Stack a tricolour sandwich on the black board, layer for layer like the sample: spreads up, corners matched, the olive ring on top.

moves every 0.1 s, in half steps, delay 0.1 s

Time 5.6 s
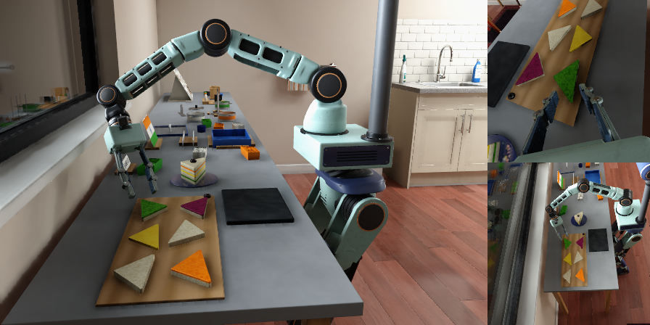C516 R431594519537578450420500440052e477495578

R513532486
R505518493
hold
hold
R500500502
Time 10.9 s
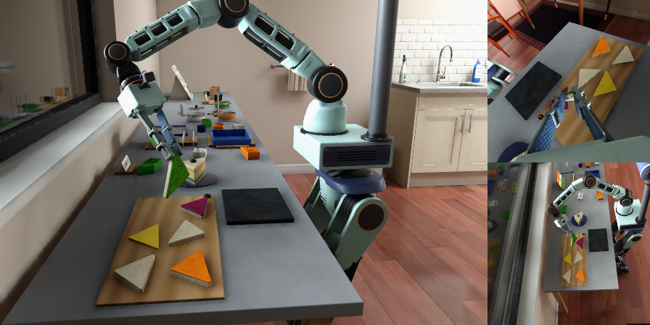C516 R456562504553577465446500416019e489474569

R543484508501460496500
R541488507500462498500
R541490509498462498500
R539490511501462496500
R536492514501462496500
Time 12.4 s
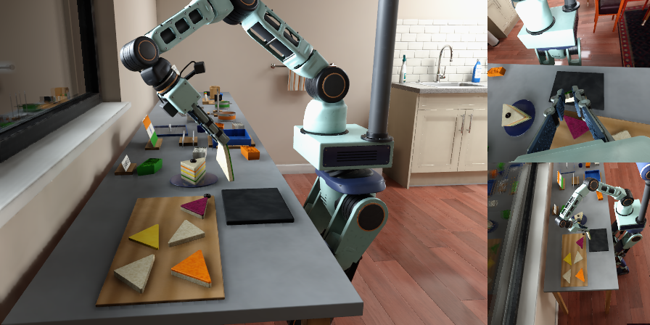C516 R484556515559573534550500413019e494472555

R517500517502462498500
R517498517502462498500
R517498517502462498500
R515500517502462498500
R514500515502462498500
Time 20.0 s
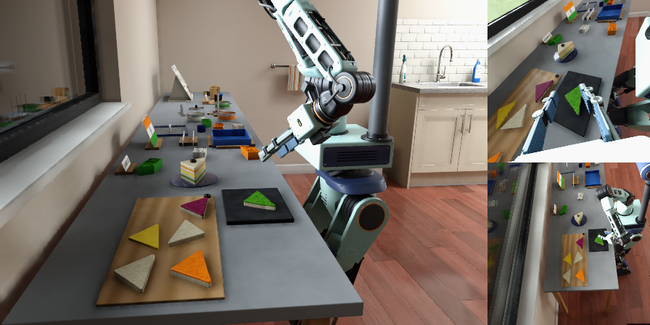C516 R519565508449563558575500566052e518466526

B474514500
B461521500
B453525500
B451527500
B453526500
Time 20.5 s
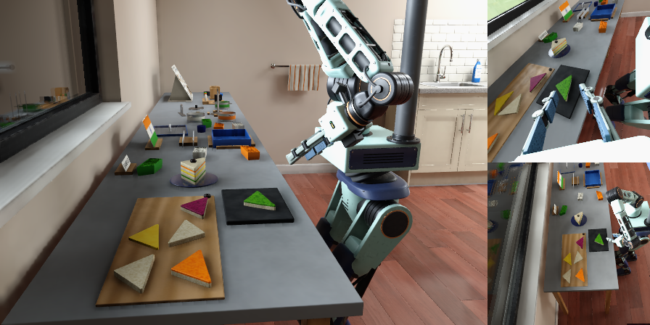C516 R539565501449563558575500566052e535466520

B459522500
R498500500 B469516500
B483509500
hold
hold
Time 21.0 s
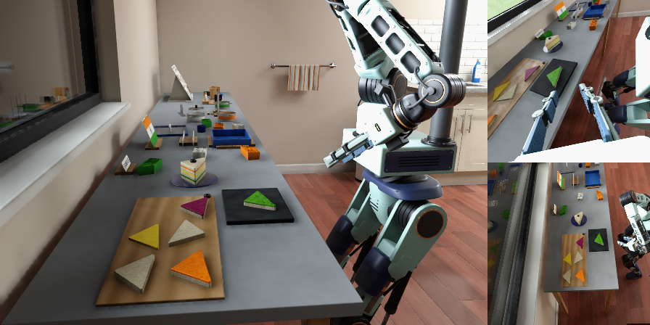C516 R558564494448563558575500566052e556466513

hold
hold
hold
hold
R477502480500492500500
R452504459498482500500
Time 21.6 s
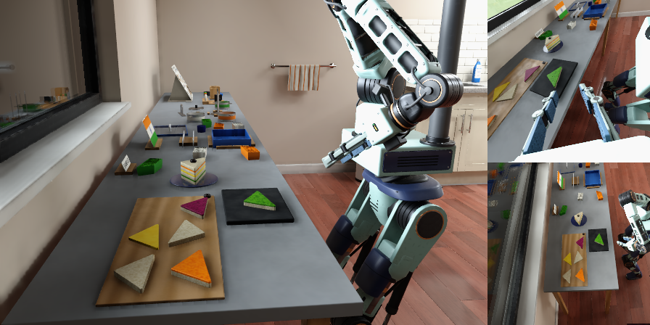C516 R557565494449563558575500566052e556466513

R433508442498474498500
R421508431498468498500
R415508426498466498500e477516502
R416508424498466498500
R416510424498464498500
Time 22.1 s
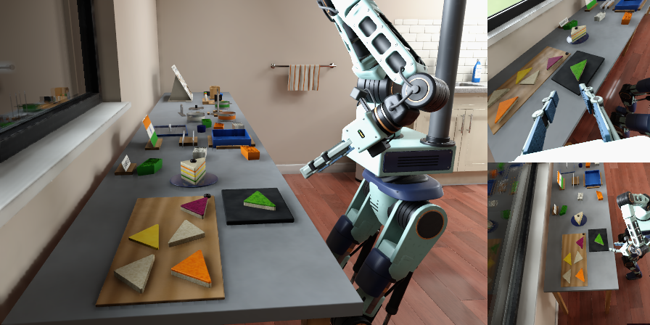C516 R539566478438565544557499582052e552469512

R418510423496464497500
R418508423496464497500
R416510422498462498500e474516510
R418510423498460500500e472516511
R420508425498460498503e473514516
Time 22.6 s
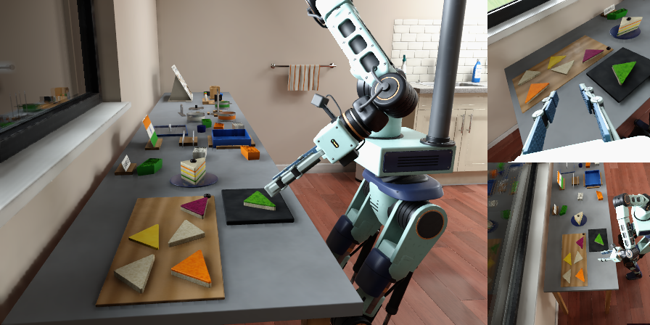C516 R516569457429567522528499596052e546473513

R421504429498460498500e474510520
R421500431498460498500e472510523
R424500436498460498500
R427500443498460498500
R427500451498460498500
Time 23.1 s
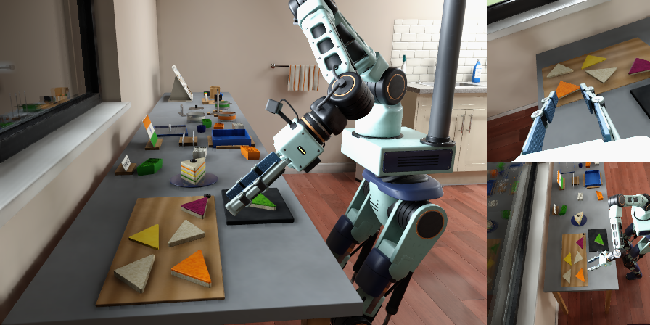C516 R495570438428569495493499600055e539477518

R430500457498460498500
R433500466498460500500e465514541
R437500475498460500500e464516544
R440500485500460500500e467512547
R442500494500460500500e469512551
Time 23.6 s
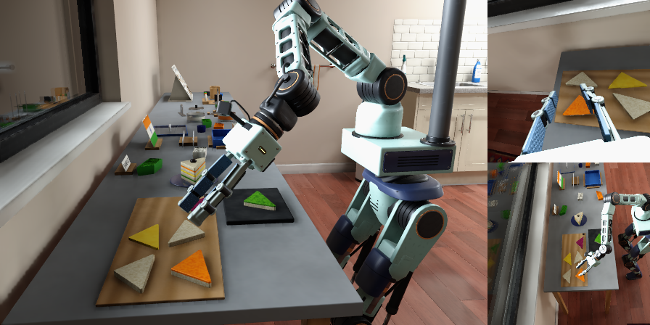C516 R476570427435570470458499591055e531481526

R446502507498460500500
R450504518498460500503
R456506529498460502500
R461510538495462503500
R467518547491464505500
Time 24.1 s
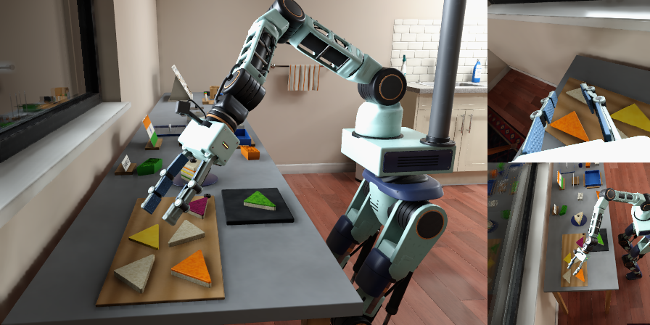C516 R462571429450570448428499569058e523484541

R473528550486464508500e472532580
R483546554484466509500e470546580
R491558553484468509500
R501558543487476506500
R505552529489484504500
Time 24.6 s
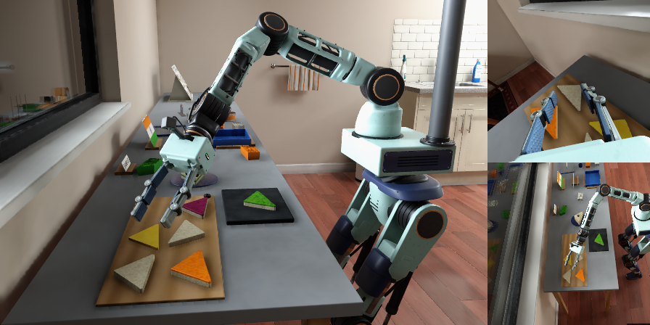C516 R455580443466559427409500542058e516493561

R504530515493490503500
hold
R502498498
R500502500
hold
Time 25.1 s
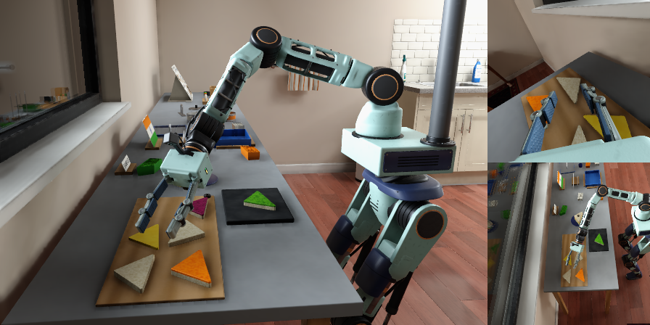C516 R456587447471554421406500534058e513501568

hold
hold
R498500500
hold
hold
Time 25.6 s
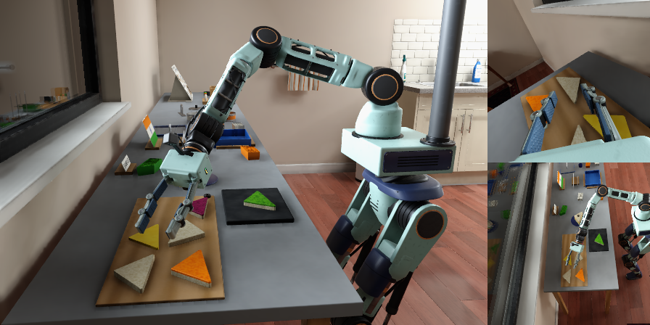C516 R456587447471554421406500535058e513501567

hold
R493518484500500500495
R487536469500500500492
R486546465
R485542471
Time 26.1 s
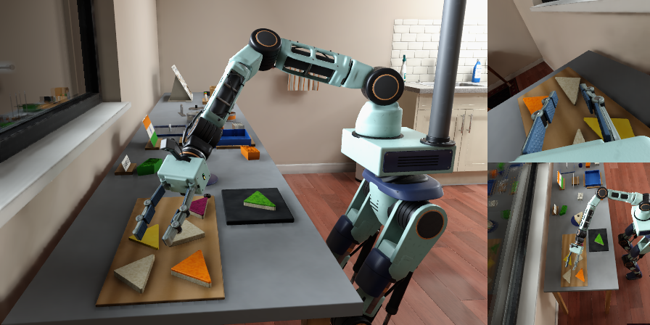C516 R455591444471554421406500535051e512504563

R489536480
R494532487
R497518495
hold
hold
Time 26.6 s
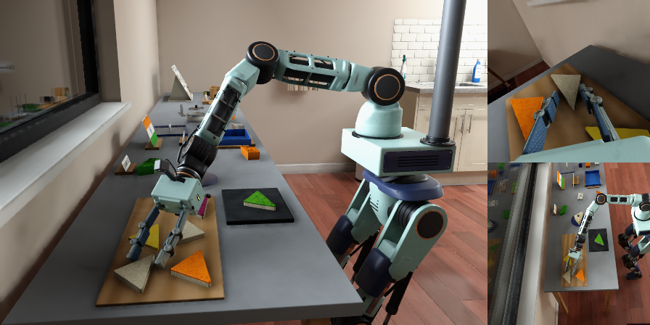C516 R452600439471554421406500535050e510512557

R500500500
R500498500502500498474
hold
hold
hold
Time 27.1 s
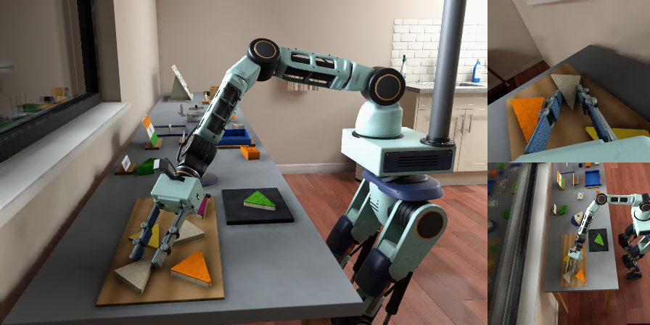C516 R452600439471555422406500535030e511510555

hold
hold
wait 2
R498482498
R497464495
R496454487
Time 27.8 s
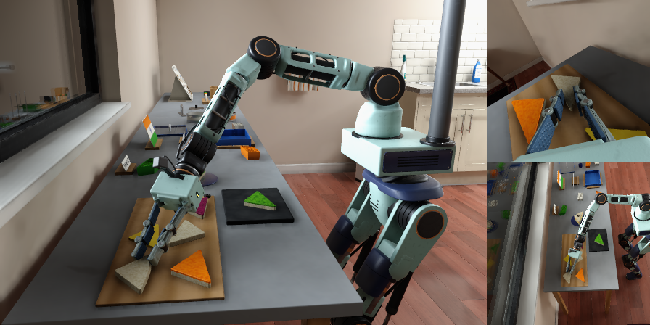C516 R452597439471555422406500535024e511508555

R495454481
R490454474
R487456469500502502495
R485462461
R483466458
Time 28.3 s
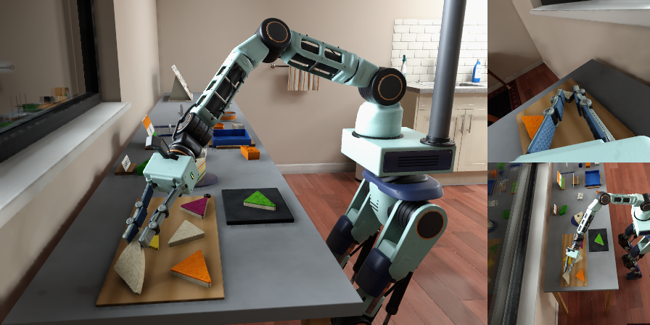C516 R450585432471555422406500535019e516497545

R486456465
R490446476
R495444485
R497454491
R497472495
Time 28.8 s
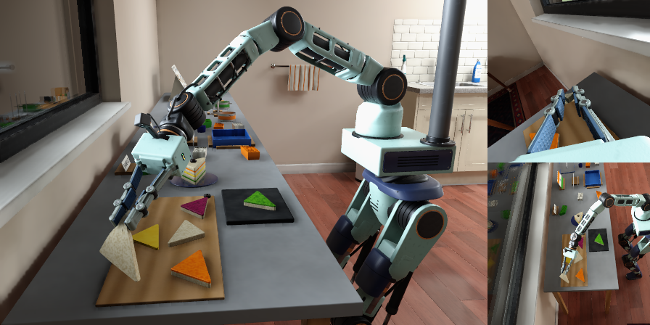C516 R447572425470555422406500535019e523490533

hold
hold
R500502500498500500500
hold
hold
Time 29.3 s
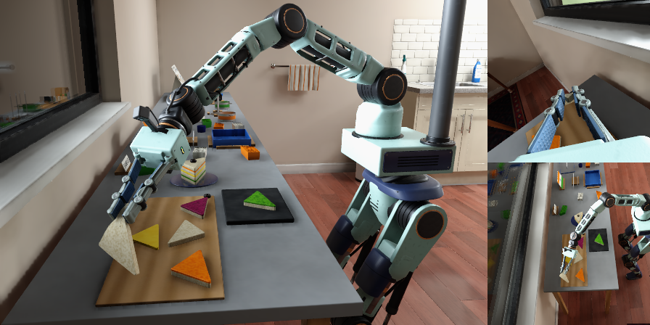C516 R447570424471554421406500535019e524488532

hold
hold
hold
hold
hold
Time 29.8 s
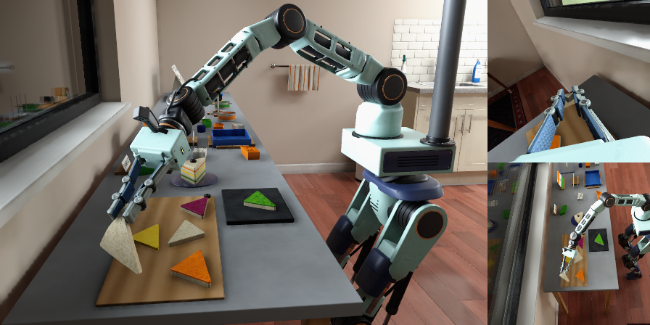C516 R447570424470554421406500535019e524488532

R515482521502498500500
R531464544502496498500
R546452565500492498500e519436564
R558456575502490498500e524432573
R565466580502490498500e532432571
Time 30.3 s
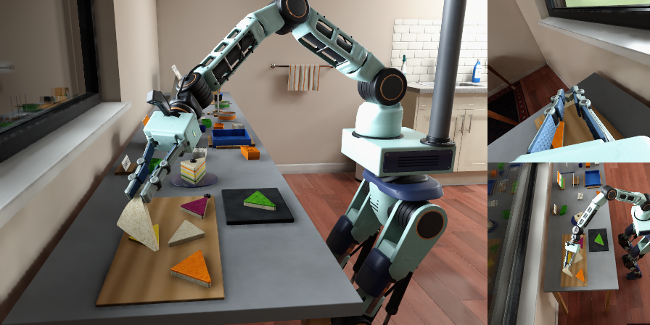C516 R454563435473555421405500532019e526479540

R571472583502490498500e539438566
R571482583502488498500e540446562
R572488586505486497500e543450556
R576494586505486497500e544454550
R577500584503488496500
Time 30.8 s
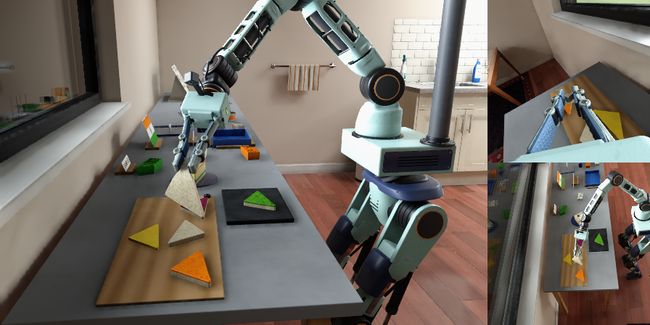C516 R472556458481557420403499523019e536463559

R575500584502486498500
R572502586504486499500
R574502588505484497500
R574504590505484497500
R567510591504484499500
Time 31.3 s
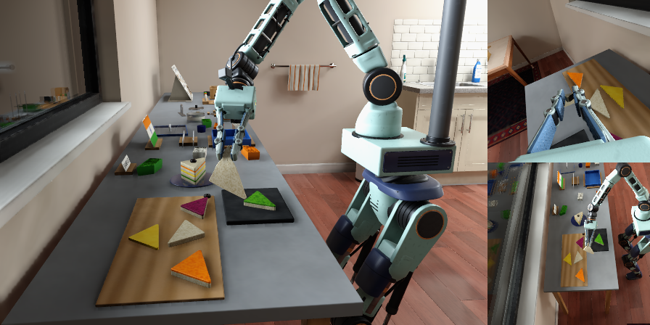C516 R492556482491560420401499511019e550452570

R563518590504484499500
R560534588505484497500
R553548582503484496500
R540550564502488498500
R527542543502492498500
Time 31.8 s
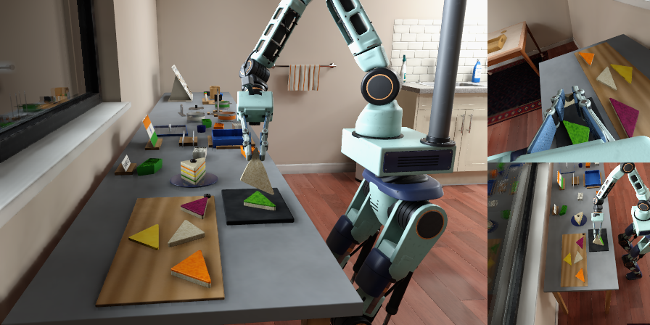C516 R507564505501562422400499498019e557449576

R515524521
R505510507
hold
hold
hold
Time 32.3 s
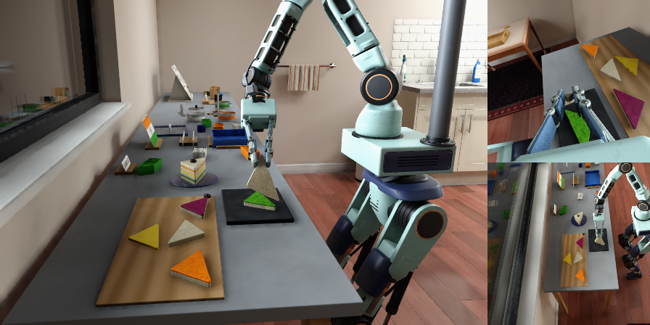C516 R510569509503563422400500496019e554452580

hold
hold
hold
hold
hold
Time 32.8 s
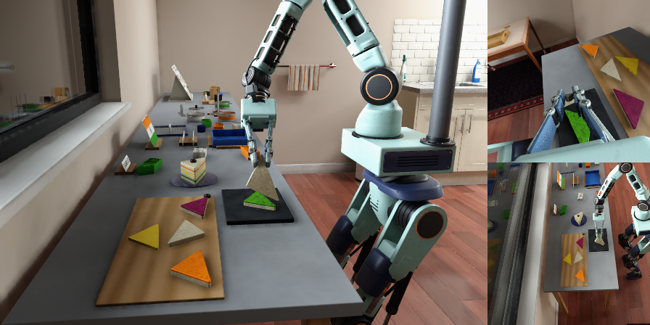C516 R510569509503563422400500496019e554451579

hold
R499522494
R499542492
R501540508
R500528533
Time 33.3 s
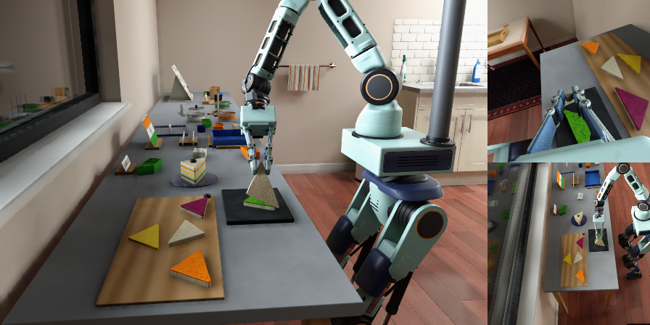C516 R510575508503563422400500496019e550454581

R500522549
R497522552
R499526553
R499530551502498500500
R498534544
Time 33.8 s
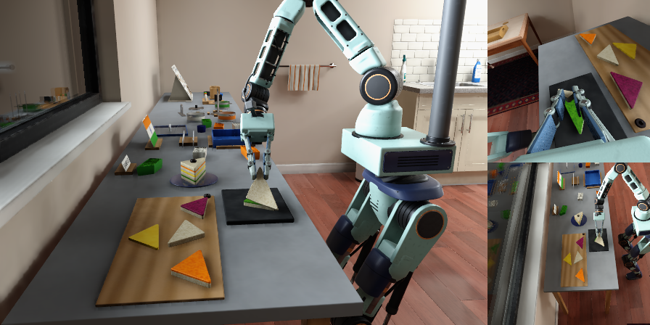C516 R509581521503563422400500496019e547459587

R498538536
R499538528
R501536520
R500530512
R499524508
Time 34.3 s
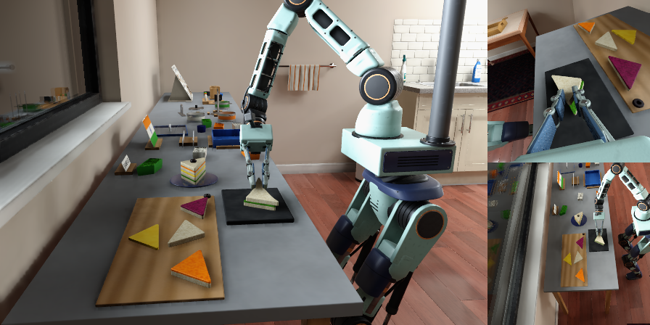C516 R509591529504563422400500495019e541466594

R499514504
hold
hold
R500500500
R500500500500500500531
hold
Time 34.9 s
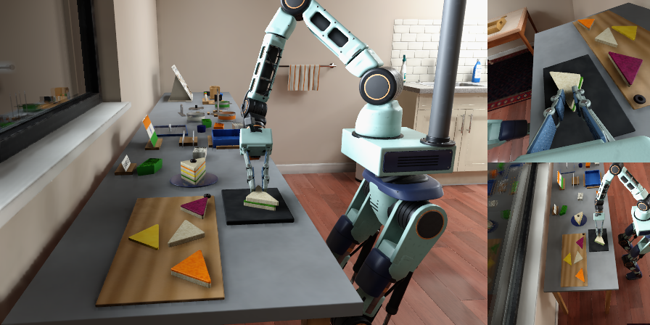C516 R509594530504563423400500495019e540468595

hold
hold
hold
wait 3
R500502498500500500520
R499504494500498500540
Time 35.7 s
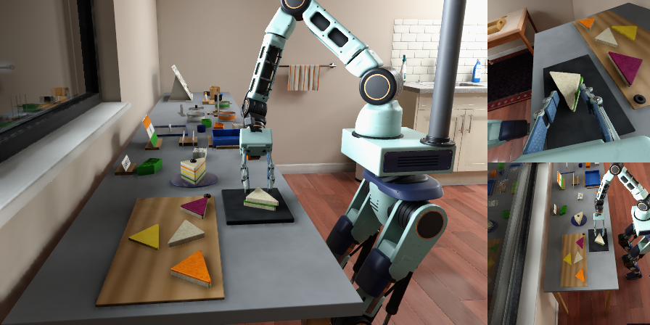C516 R509594530504563423400500495050e540468595

R500504490500496498500
R498504487500494498535
R497506481500486500500
R494508475500480500500
R493510468500476500500
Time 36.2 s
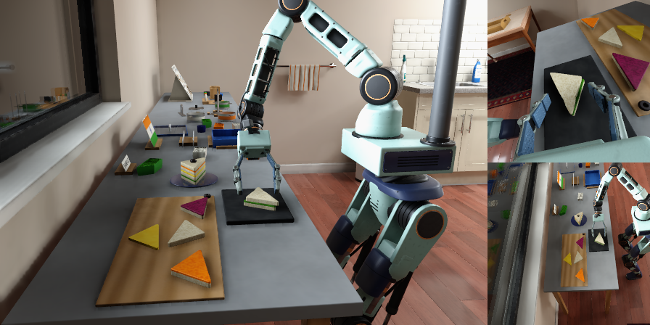C516 R509595527509563423401500489092e537470593

R494510466500474500500
R493508470500476500500
R494506477500482500500
R496504487500490500500
hold
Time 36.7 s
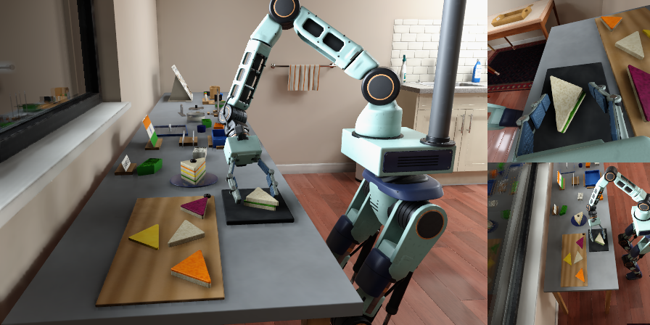C516 R507597519525563427405501468092e529475585

hold
hold
hold
R500498502500500502488
R499496504500500502481
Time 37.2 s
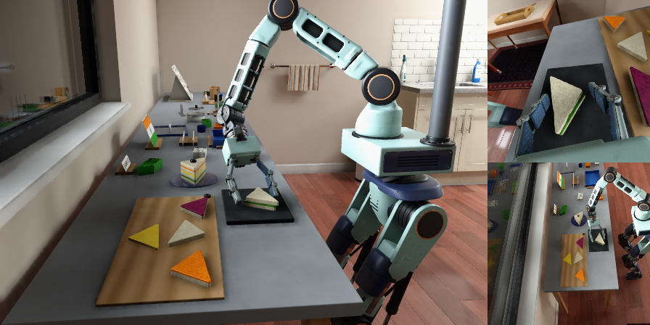C516 R507598519526563427406500466092e528476584

R499498504
R500498502
hold
hold
R500500500500500500494
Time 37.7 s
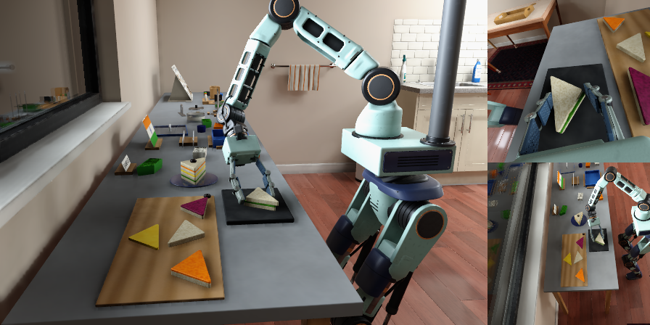C516 R507597519526563427406500466073e529475585

R500500502
hold
hold
hold
R500500500500500500513
hold
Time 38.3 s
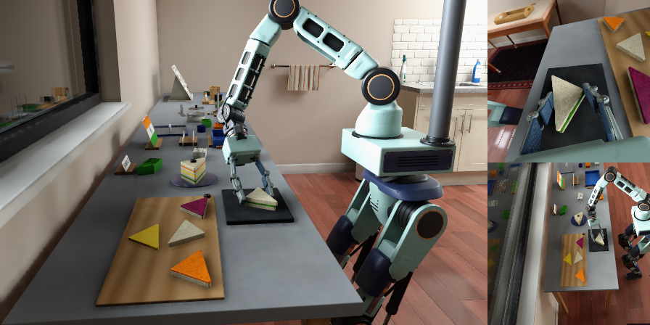C516 R507597520526563427406500466067e529475585

hold
hold
hold
hold
R495474507
R490444512500502500497
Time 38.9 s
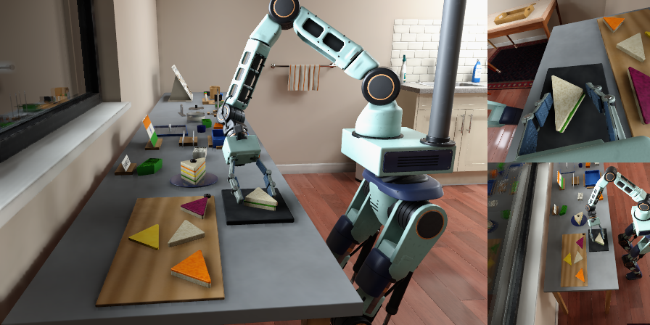C516 R507596520526563427406500466080e529475585

R479422506498506500500
R465414492498510498495
R443420476496514497500
R427430463496518499494
R412454456494524499500e497502493
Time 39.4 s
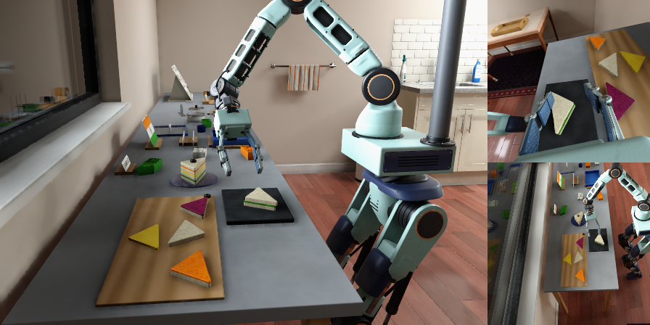C516 R496575518520562424403500475071e538464582

R403476451494528499493
R397492450494530499500
R397500448494530501497
R399512448493530503500
R403526449493528503500
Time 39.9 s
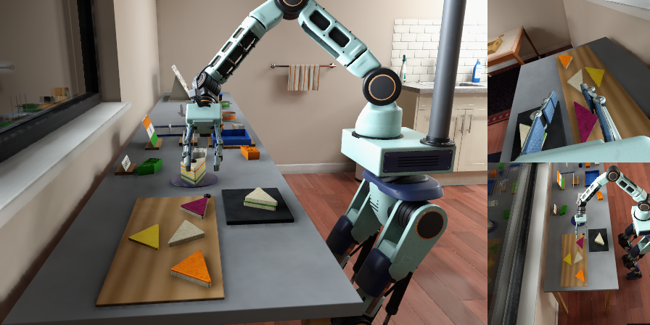C516 R470571504501558419400501500058e533468578

R413550454494526501500
R425568463496524501500
R448568475498518502500
R468556484498510502500
R485534493500506502500
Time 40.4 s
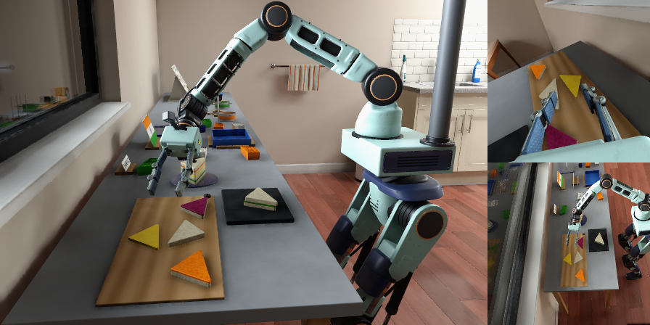C516 R451584494485555418402501519058e522483575

hold
R500500500
hold
R499504496500500500488
R496518479
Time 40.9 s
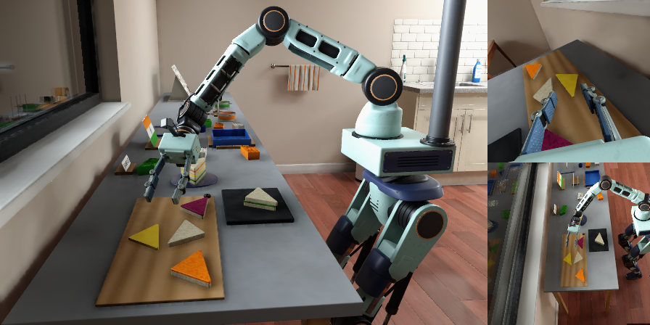C516 R450587493483555418402500520058e520487575

R490532462500500500479
R489542456
R491544460500500502500
R493540472
R495532483
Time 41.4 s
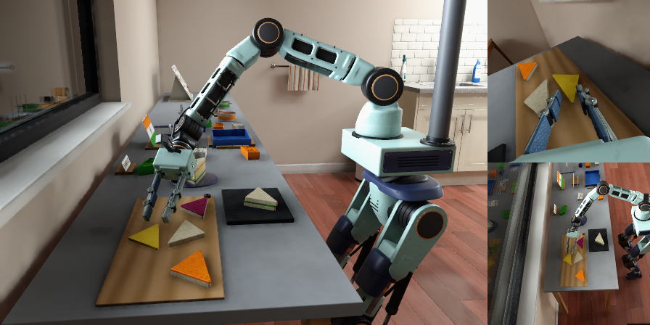C516 R447597484483555418402500520037e515495570

R499518494500500500500
R500506498
hold
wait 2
R502504500502500500477
hold
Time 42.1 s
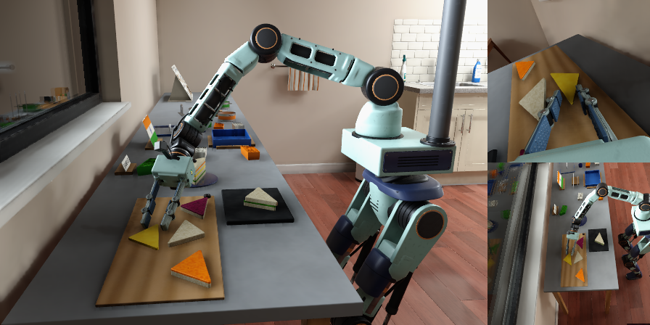C516 R447600482483554418402500520037e514499569

R500502500
hold
hold
R500502500
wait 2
R500486498
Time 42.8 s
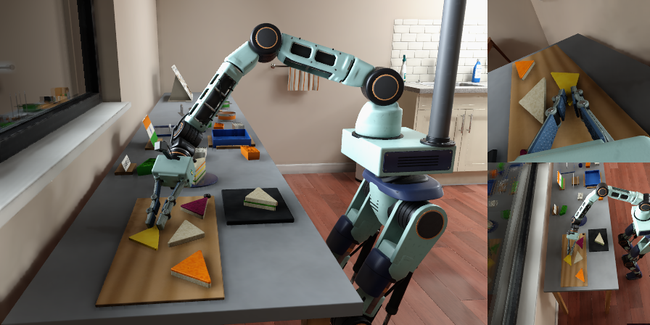C516 R447600482483555418402500520014e514498568

R499468496e507480505
R498456489e509474497
R496454487
R496454479
R494454475
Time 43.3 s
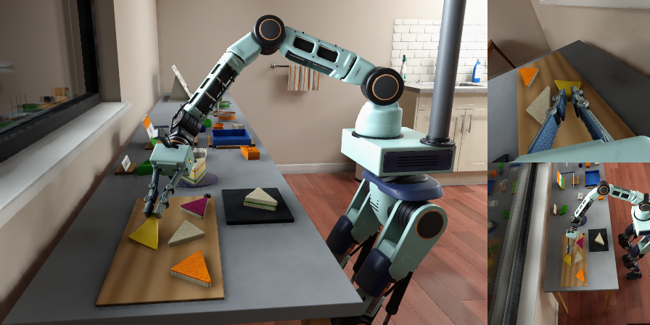C516 R447591480483555418402500520014e516493568

R493456470
R492460464498500500496
R491466460
R491466460
R494458466
